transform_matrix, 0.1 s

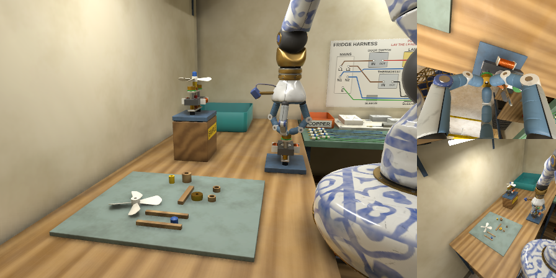R 324 -269 102, 1 0 -100, -7 -100 0, 14, tips 0 -15 131, 14 7 132, -13 8 131. Base. Camera 211 558 290, 37 -90 -24, -92 -38 -1
matrix: 0.998 -0.068 0.010 0.324 -0.068 -0.998 -0.003 -0.269 0.010 0.002 -1.000 0.102; gripper: 0.014; thumb: 0.000 -0.015 0.131; index: 0.014 0.007 0.132; middle: -0.013 0.008 0.131
base: 0.000 0.000 0.000

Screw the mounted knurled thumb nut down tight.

matrix: 0.945 -0.327 0.004 0.325 -0.327 -0.945 -0.004 -0.268 0.005 0.002 -1.000 0.101; gripper: 0.015; thumb: 0.000 -0.016 0.133; index: 0.014 0.008 0.133; middle: -0.014 0.008 0.133
